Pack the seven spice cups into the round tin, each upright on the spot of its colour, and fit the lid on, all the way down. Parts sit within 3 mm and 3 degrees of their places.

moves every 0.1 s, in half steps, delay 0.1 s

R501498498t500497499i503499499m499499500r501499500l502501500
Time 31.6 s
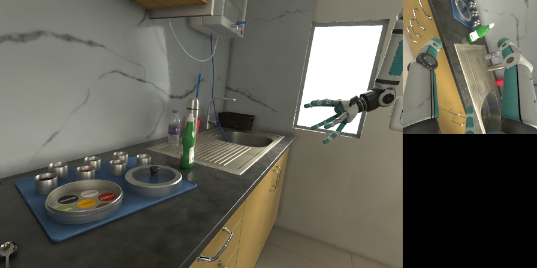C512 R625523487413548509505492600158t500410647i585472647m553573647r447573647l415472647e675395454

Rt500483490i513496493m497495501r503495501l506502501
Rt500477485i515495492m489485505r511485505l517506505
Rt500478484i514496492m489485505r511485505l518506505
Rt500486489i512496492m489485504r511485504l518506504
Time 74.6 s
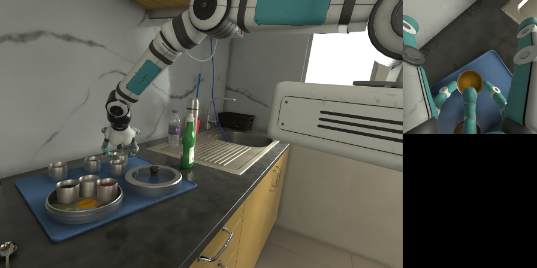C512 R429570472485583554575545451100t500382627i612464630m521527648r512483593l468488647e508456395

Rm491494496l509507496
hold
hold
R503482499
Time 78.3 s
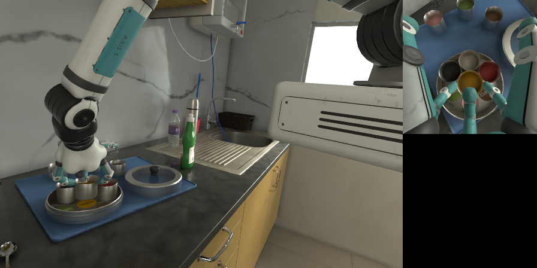C512 R432565395483581556576547455100t500382627i612464630m520528647r512483593l467490647e502430355

R503518499
R503512499
R503504499
R503500499
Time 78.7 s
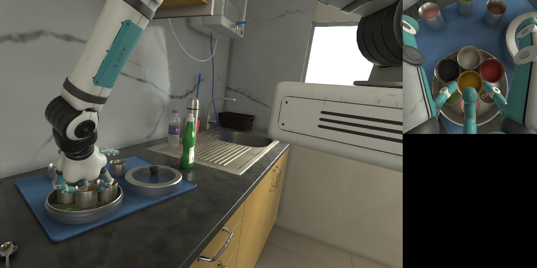C512 R432569394482581556576547455100t500382627i612464630m520528647r512483593l467490647e501433355

hold
hold
Rm503504500l495498500
Rm504505500l494498500
Rm504505500l494498500
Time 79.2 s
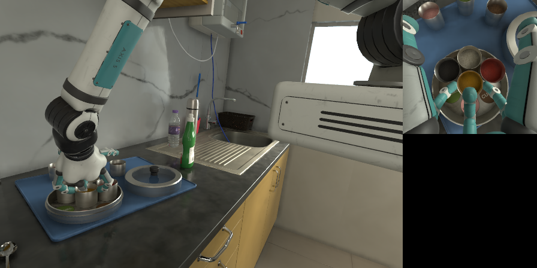C512 R432569394482581556576547455101t500382627i612464630m521530647r512483593l465489647e501433355

Rm503504500l495499500
Rm501501500l499500500
hold
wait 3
R504484497
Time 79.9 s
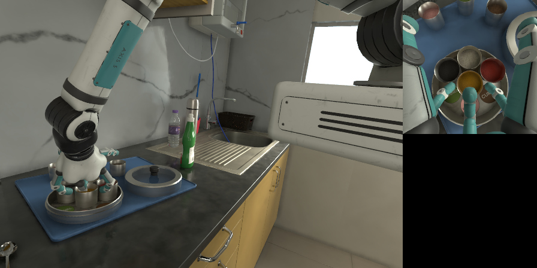C512 R432569394482581556576547455104t500382627i612464630m524534647r512483593l461488647e501433355

R504466497
R506444501
R507434513500502500500
R505446546
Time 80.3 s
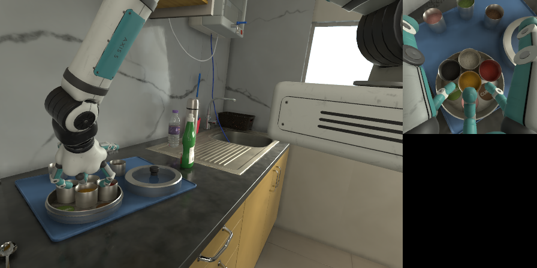C512 R433560394482581556576547455104t500382627i612464630m524533647r512483593l461488647e504425355

R505468580498502499500
R506486599496502498500
R505494602496502500500
R504498599497504501500
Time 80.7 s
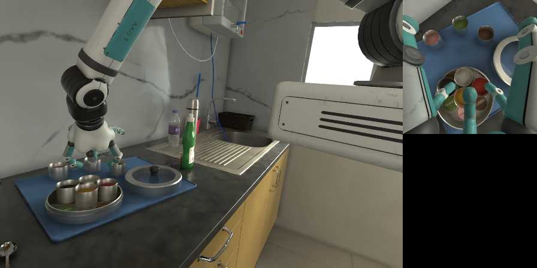C512 R433555411484582554576546453104t500382627i612464630m524533647r512483593l461488647e507424366

R505498598498504499500
R505496598498502499500
R504496599497502501500
R505502593497502501500
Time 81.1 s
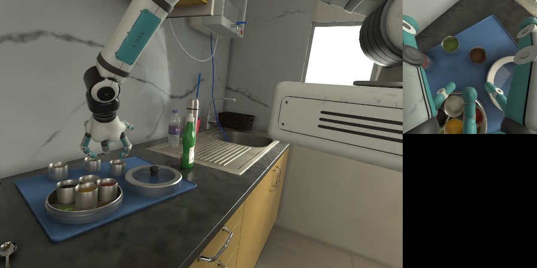C512 R434555433485584553575544451104t500382627i612464630m524533647r512483593l461488647e508428377

R504508582
R505520555500500500500
R503528529
R503526511
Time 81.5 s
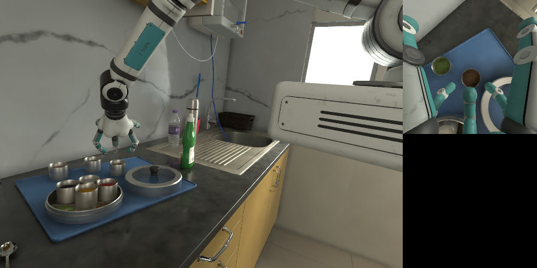C512 R434558448486585552575543449104t500382627i612464630m524533647r512483593l461488647e508434384

R503516504
R503508499
R503504499
hold
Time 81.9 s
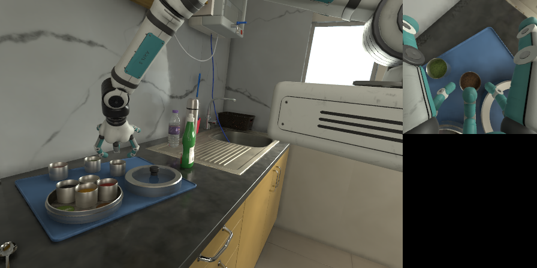C512 R434562449486584552575543450104t500382627i612464630m524533647r512483593l461488647e507436385

hold
hold
R504506500
R504516500
R504526502
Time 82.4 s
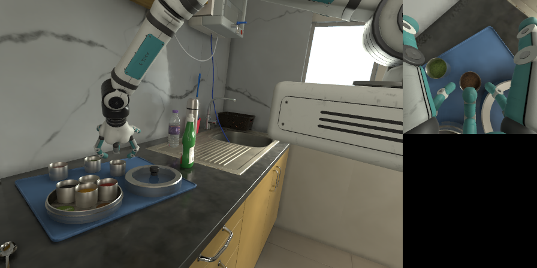C512 R434563449486584552575543449104t500382627i612464630m524533647r512483593l461488647e507438385

R504528502
R504524500
R503514499
hold
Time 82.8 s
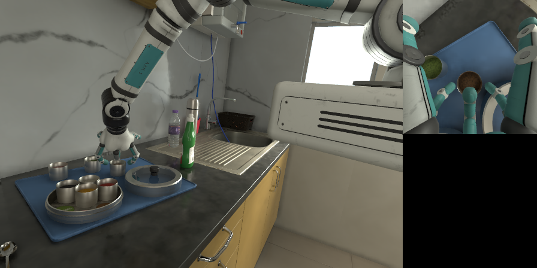C512 R434569449486584552575543449104t500382627i612464630m524533647r512483593l461488647e506442386

R503500499
hold
hold
Rm496494500l507502500
hold
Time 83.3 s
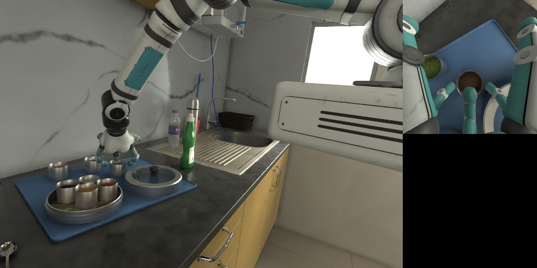C512 R434570449486584552575543450104t500382627i612464630m524533647r512483593l461488647e506442386

Rm495494500l507502500
Rm497497499l505501499
Rm495495498l507502498
Rm494493497l509503497
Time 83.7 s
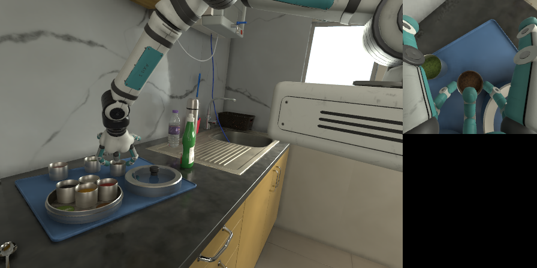C512 R434570449486584552575543450101t500382627i612464630m521529648r512483593l467489648e506442386

Rm493492497l509504497
Rm493492496l510505496
Rm492492496l509506496
Rm491493496l509507496
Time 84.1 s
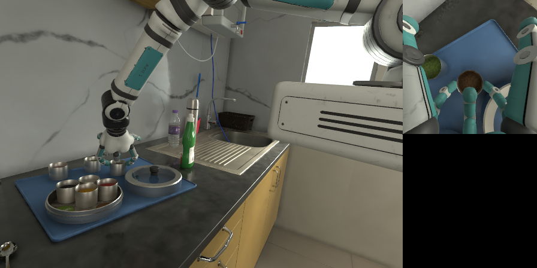C512 R434570449486584552575543450100t500382627i612464630m521527647r512483593l468488647e506442386

hold
hold
R503482499
R503462499
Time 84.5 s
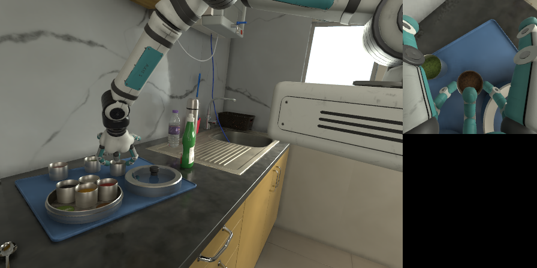C512 R434570449486584552575543450100t500382627i612464630m521528647r512483593l467489647e506441386

R504436497
R506420489
R512424461
R518446428500498500500
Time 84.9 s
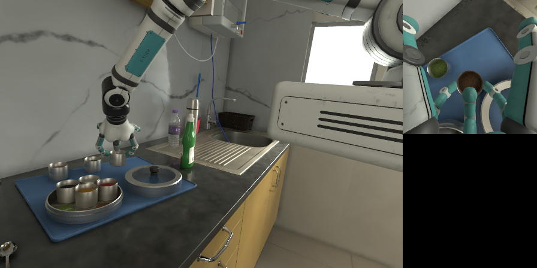C512 R434556447486584552575544450100t500382627i612464630m521528647r512483593l467489647e509429382

R523472406502498501500
R524490400503498499500
R525498398503498499500
R525498398
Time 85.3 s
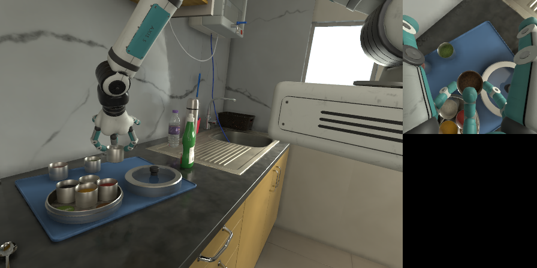C512 R439551427485583553575545452100t500382627i612464630m521528647r512483593l467489647e511420371

R526498396500498500500
R526498396500496500500
R525500402
R522502412
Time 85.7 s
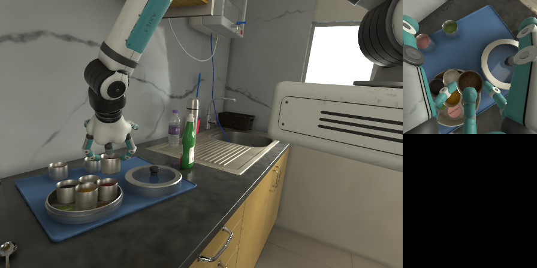C512 R443551405483583554576545454100t500382627i612464630m521528647r512483593l467489647e511414360

R518508432
R514514453
R508516477500500500500
R504514493
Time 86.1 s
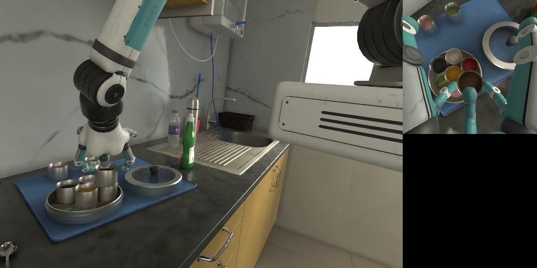C512 R446553391483583554576545454100t500382627i612464630m521528647r512483593l467489647e510415354

R503510499
hold
hold
R502498501
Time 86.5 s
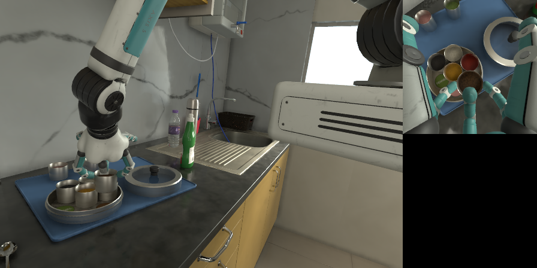C512 R446555391483583554576545454100t500382627i612464630m521528647r512483593l467489647e510416354

hold
hold
R504512500
R504526502
R502536501
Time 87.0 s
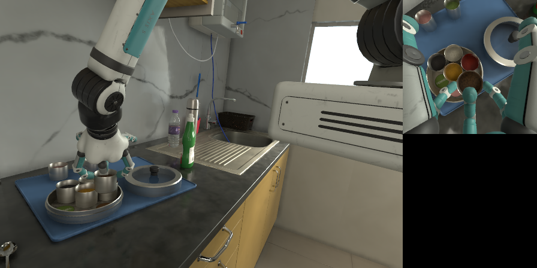C512 R446558391483583554576545454100t500382627i612464630m521528647r512483593l467489647e508418354

R502540501
R503536499
R503528499
R503518499
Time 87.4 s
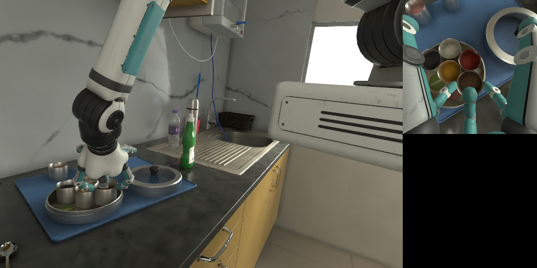C512 R446566392483583554576545454100t500382627i612464630m521528647r512483593l467489647e505424354

R504514500
hold
hold
hold
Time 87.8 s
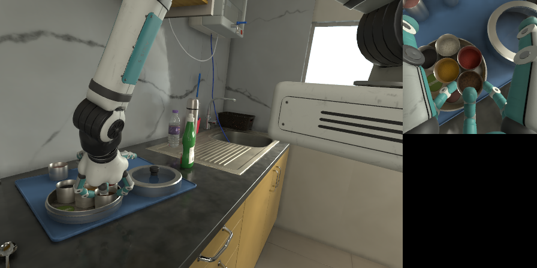C512 R446569391483583554576545454100t500382627i612464630m521528647r512483593l467489647e504426354

hold
R503498499m504505500l493498500
Rm503504499l494498500
Rl494498500
Rm503504500
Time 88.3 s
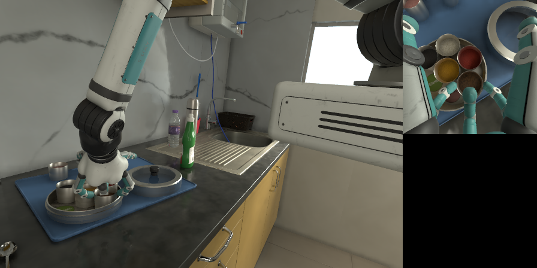C512 R446569391483583554576545454102t500382627i612464630m523531646r512483593l463488647e504426354

Rm502502500l499499499
Rm501501501
hold
Rm499500500
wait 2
R504482497
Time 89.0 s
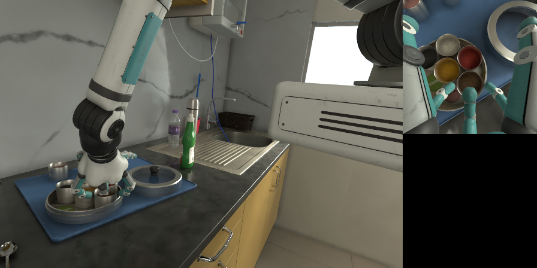C512 R446569391483583554576545454104t500382627i612464630m524533647r512483593l461487646e504426354

R504464497
R499440502
R493428512
R475442543500502500500
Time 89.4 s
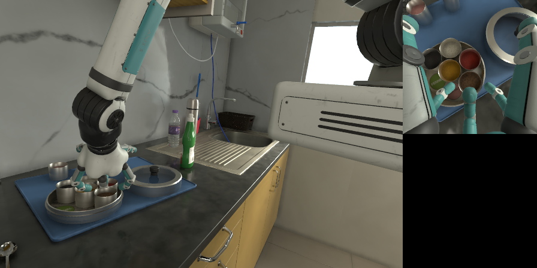C512 R446560392483583554576546454104t500382627i612464630m524533647r512483593l461487646e508418354

R459470573
R449490591500502500500
R448496593
R450498594502502501500
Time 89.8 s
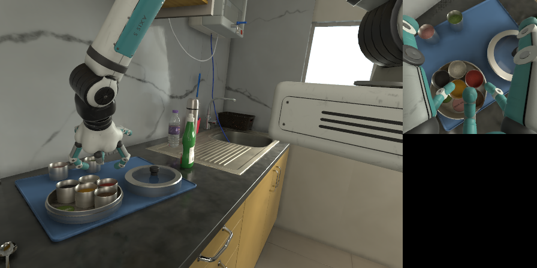C512 R436554407484583554576545453104t500382627i612464630m524533647r512483593l461487646e507422364

R451496592
R449496591502502501500
R448498593
R448498593501502503500
